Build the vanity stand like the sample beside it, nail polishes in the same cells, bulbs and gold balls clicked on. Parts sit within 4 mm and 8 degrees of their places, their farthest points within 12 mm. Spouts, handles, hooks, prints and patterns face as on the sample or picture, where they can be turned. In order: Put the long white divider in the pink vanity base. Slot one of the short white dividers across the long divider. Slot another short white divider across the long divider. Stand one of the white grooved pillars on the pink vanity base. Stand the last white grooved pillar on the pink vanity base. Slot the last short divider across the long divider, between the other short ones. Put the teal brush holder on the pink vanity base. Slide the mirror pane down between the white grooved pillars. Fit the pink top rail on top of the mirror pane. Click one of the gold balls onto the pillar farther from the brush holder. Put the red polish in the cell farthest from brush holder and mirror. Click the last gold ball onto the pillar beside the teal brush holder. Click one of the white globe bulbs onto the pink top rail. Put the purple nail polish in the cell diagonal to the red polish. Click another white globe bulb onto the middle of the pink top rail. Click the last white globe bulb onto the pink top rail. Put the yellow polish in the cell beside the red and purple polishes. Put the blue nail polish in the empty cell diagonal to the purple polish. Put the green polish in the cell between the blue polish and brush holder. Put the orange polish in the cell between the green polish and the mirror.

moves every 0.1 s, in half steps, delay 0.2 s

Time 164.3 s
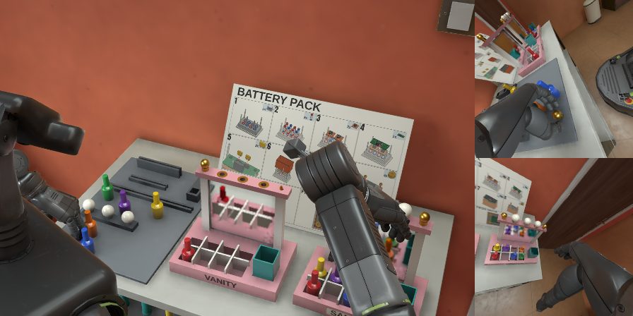C536 R549673428500600499585500553096t515488623i521606624m504606625r487607622l472604602e543653342 L394750510500600500402500519027t514474624i524432626m506432625r490460566l479461559e314664483

Lt500496500i500506500m500504500
Lt500496500i500506500m500504500
Li500504500m500504500
Lt500501500i500500499m500504500
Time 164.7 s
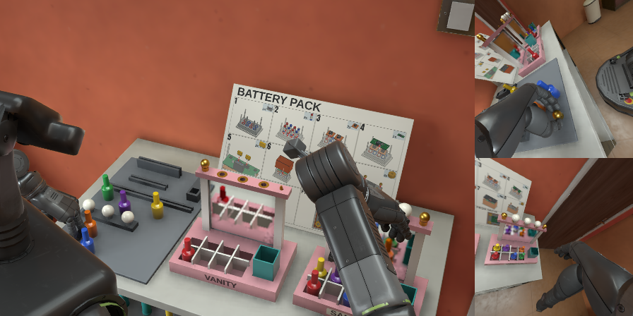C536 R549673428500600499585500553096t515488623i521606624m504606625r487607622l472604602e543653342 L394750510500600500402500519017t515470624i524438626m506436625r490460566l479461559e314664483

Lm500504500
Lt501493498i499505498m500501499
L500500500t501487497i499508499m500502499r500500497l500500498
L500496500t501490498i499506499m500500499
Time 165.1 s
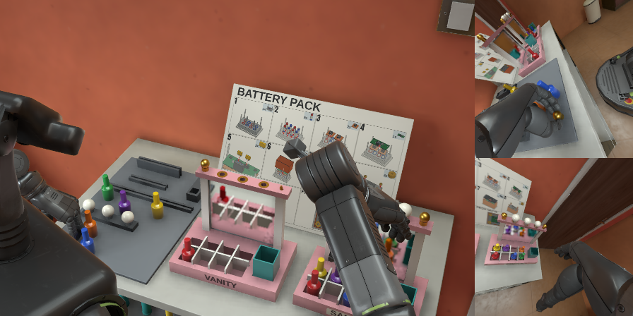C536 R549673428500600499585500553096t515488623i521606624m504606625r487607622l472604602e543653342 L394750510500600500402500519016t515471625i524440625m506440625r490460566l479461559e314664483

L502478499t501491498m500502499r500500497l501500497
L508456499t501490497i498507498m500504498r500500497
L525428499r500500497l501500498
L544408499500498500500t502489497m500505498r500500497l500500498e500506500
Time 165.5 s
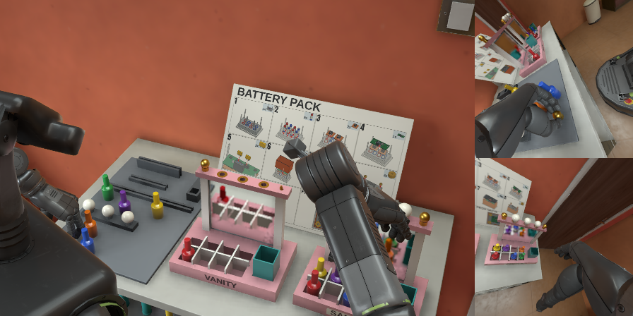C536 R549673428500600499585500553096t515488623i521606624m504606625r487607622l472604602e543653342 L394747510500600500402500519013t514468624i524441626m506439625r490460563l479460557e313664482

L566404495i499508497r500500497l500500498
L579412495500498500500l500500498
L592422494500498500500t503488497r500499497l500499498
L598430494l500499498
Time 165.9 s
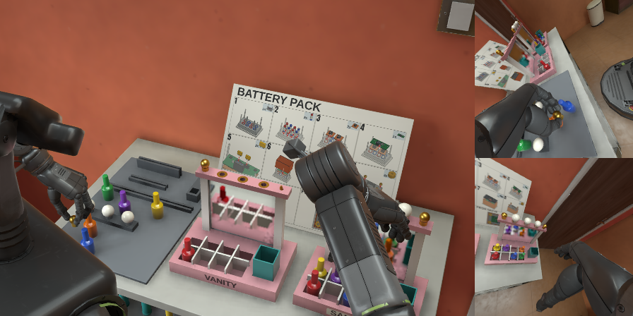C536 R549673428500600499585500553096t515488623i521606624m504606625r487607622l472604602e543653342 L404730510500600500402500518012t514468624i524442626m506440625r490460559l479460554e313665482

L604438492499498498500
L606442493t502487496r499499499l500499499
L608448493500498500500l500499499
L610452492500498500500t503487496i498508497r500498499
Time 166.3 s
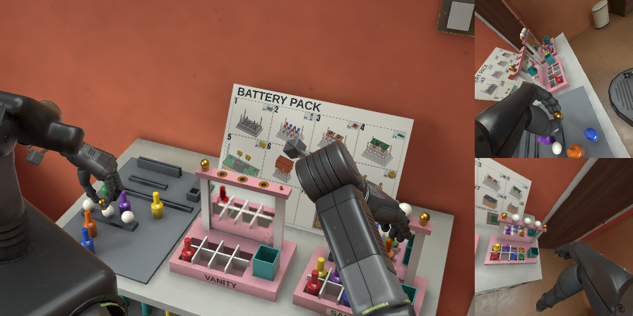C536 R549673428500600499585500553096t515488623i521606624m504606625r487607622l472604602e543653342 L424716508500600500401500517012t514468624i524442626m506440625r490459557l479459552e324663495

L612458491e599474562
L612460491
L612462493502498499500t503486496i498509497m500505498
L612466491
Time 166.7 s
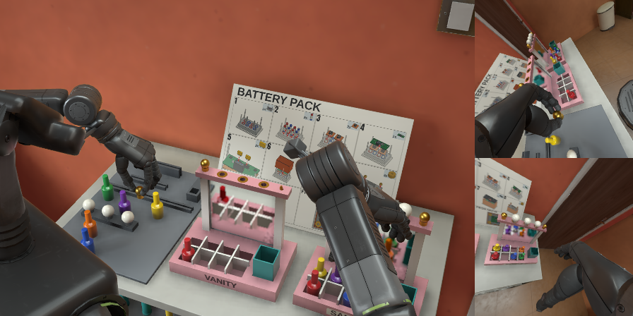C536 R549673428500600499585500553096t515488623i521606624m504606625r487607622l472604602e543653342 L446707507500600500401500516012t515468624i524442626m506440625r490458556l478458551e343660509

L614466491r499499500
L614468491499498498500e613472519
L612470493
L614472493
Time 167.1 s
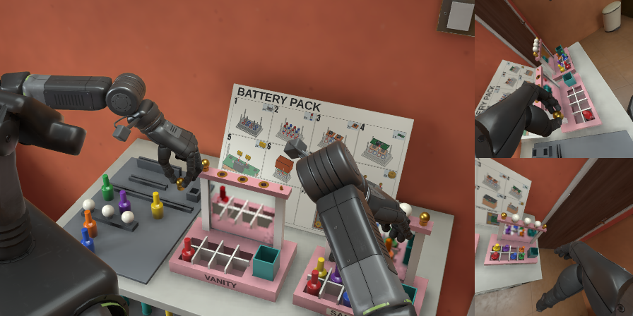C536 R549673428500600499585500553096t515488623i521606624m504606625r487607622l472604602e543653342 L466701506499600500401500515011t515468624i524442626m506440625r490457556l478458551e366655517

L614472491501498497500
L612472491
L612472491502496499500e611482477
L610476492e610484469
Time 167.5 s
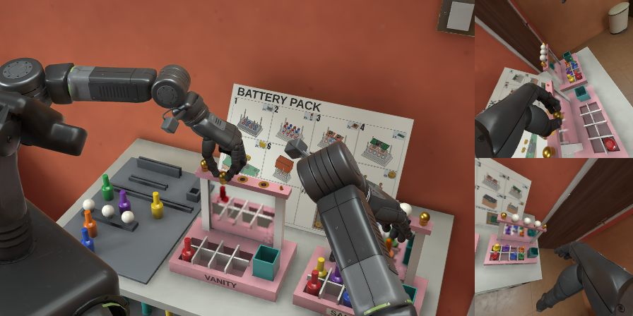C536 R549673428500600499585500553096t515488623i521606624m504606625r487607622l472604602e543653343 L493695504500600499401500514011t515468624i524442626m506440625r490457556l478458551e389650517

L606482493e608494463
L593492494501498497500e591502463
L561512497
L528526501
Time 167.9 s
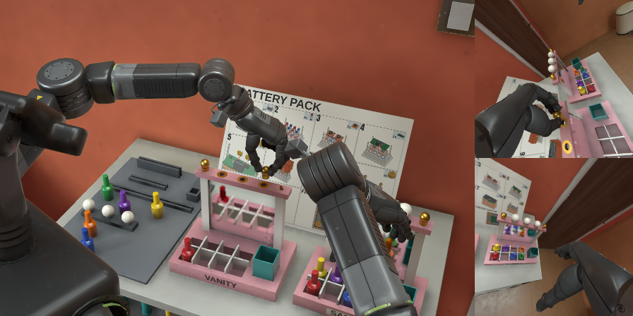C536 R549673428500600499585500553096t515488623i521606624m504606625r487607622l472604602e543653342 L515691503499600500401499512011t515468624i524442626m506440625r490457556l478458551e412648512

L505524502
hold
hold
hold
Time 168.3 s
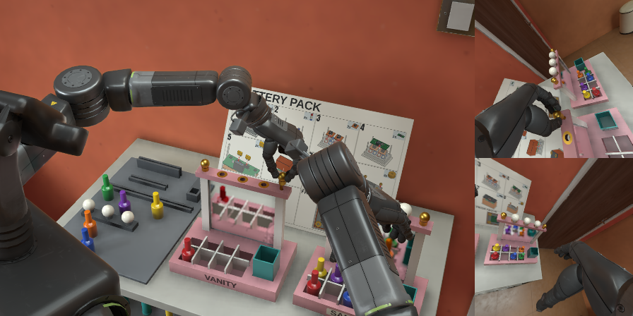C536 R549673428500600499585500553096t515488623i521606624m504606625r487607622l472604602e543653342 L522695502500600500401500512011t515468624i524442626m506440625r490457556l478458551e420650508

Li498510496
hold
hold
L492498501
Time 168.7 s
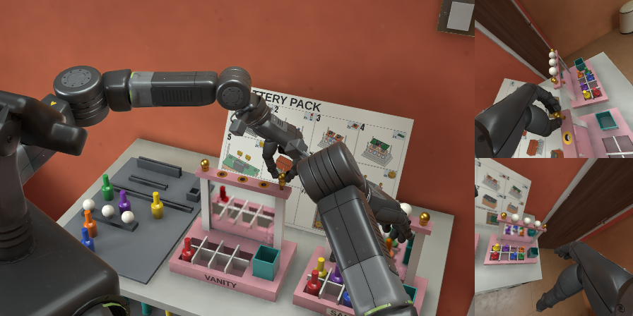C536 R549673428500600500585500553096t515488623i521606624m504606625r487607622l472604602e543653342 L522695502500600500401500512011t515468624i525442625m506440625r490457556l478458551e420650508

hold
hold
L496496499
Lt504485496
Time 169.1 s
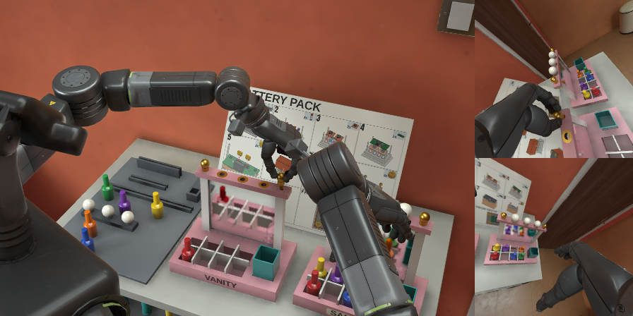C536 R549673428500600499585500553096t515488623i521606624m504606625r487607622l472604602e543653342 L521695502500600500401500512011t515468624i525443625m506440625r490457556l478458551e419650508

hold
L497500499
L499502498
L499506498
L500508500
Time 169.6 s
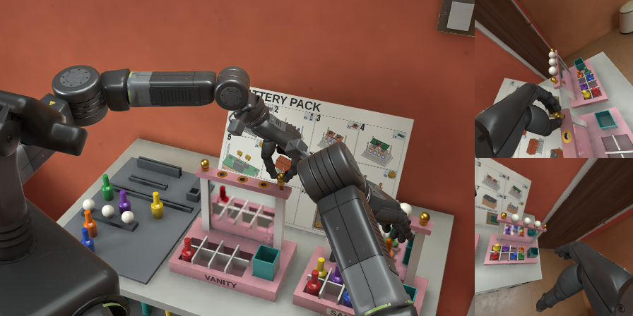C536 R549673428500600499585500553096t515488623i521606624m504606625r487607622l472604602e543653342 L521695502500600500401500512011t515468625i525442625m506440625r490457556l478458551e419650508

L498508501
L497510499
L496510499
L494512502
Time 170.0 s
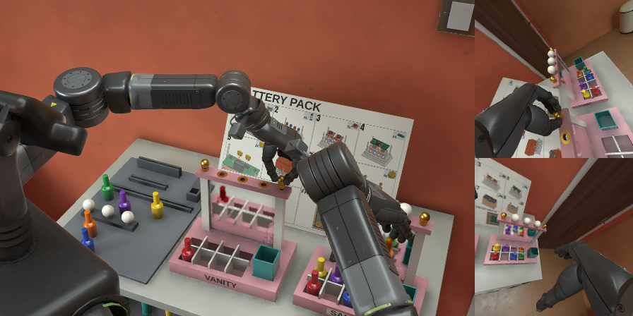C536 R549673428500600499585500553096t515488623i521606624m504606625r487607622l472604602e543653342 L522697502500600500401500512011t515468625i525442625m506440625r490457556l478458551e420651508

L495510504
hold
hold
hold
